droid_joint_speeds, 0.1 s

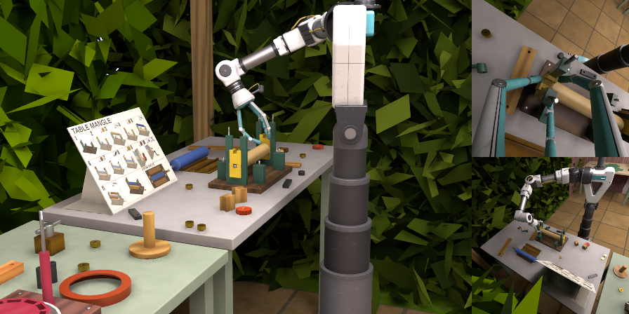R joints 76 75 -102 81 -80 94 107, 317 -472 126, -51 12 -85, 22 97 0, 38, tips 0 -29 199, 21 12 200, -20 12 199. Torso joints 471. Base. Camera 6 1903 634, 17 -96 -24, -98 -17 -1

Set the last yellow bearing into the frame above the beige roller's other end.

[0.00, 0.00, 0.00, 0.00, 0.00, 0.00, 0.00, 0.71, 0.000, 0.000, 0.000, 0.027, 0.016, 0.000, -0.026, 0.016, 0.000, 0.000, 0.000, 0.000, 0.00]
